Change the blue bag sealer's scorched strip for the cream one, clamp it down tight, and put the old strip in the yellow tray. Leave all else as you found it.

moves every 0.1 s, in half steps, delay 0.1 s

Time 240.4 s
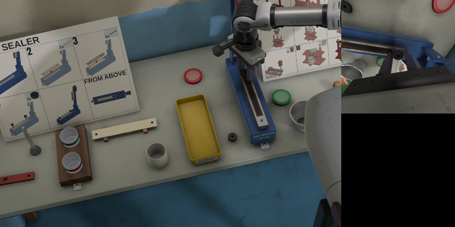C553 R520824516500600500453500588032e605752488

R500500500500616500500e500500500
R499498499500616500500
R500500500500608500500
R500500500500570500500
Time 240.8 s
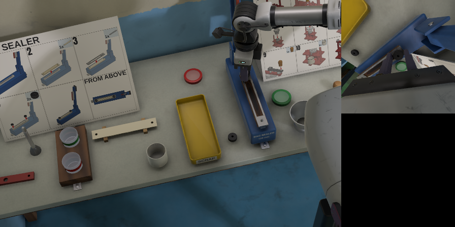C553 R520824516500600500534500594032e605752488

R500500500500528500500
hold
R500500500500500500468
hold
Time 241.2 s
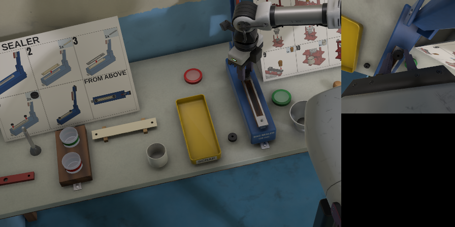C553 R520824517500600500561500579032e605751488

hold
hold
R500500500500492500500
R500500500500454500500
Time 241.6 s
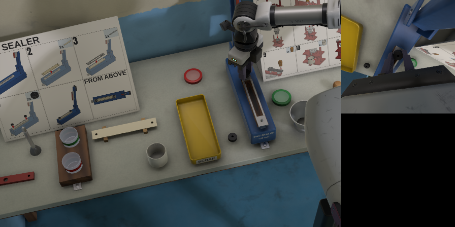C553 R520824517500600500561500579025e605751488

R500500500500410500500
R500500500500388500500
R500500500500384500500
R500500500500384500500
